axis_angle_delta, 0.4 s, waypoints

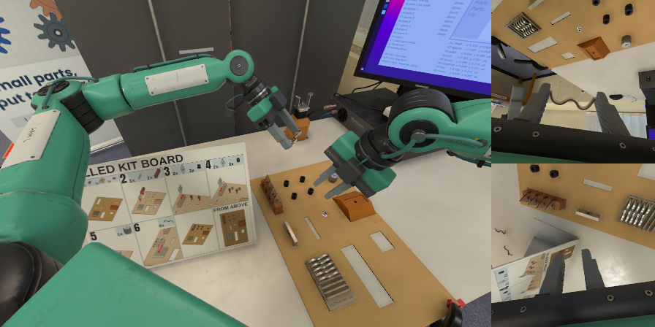R 470 1 1028, 1 39 -92, -40 -84 -36, 24. L 581 115 1054, 0 -71 -70, 100 0 0, 62. Base. Camera 130 35 1386, 65 30 -70, 42 -91 0

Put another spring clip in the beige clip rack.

right position: 8.1 6.1 6.1; rotation: 0.68 -0.37 0.64 29.3
left position: 0.0 0.0 -0.1; gripper: 5.8
base: 0.0 0.0 0.0
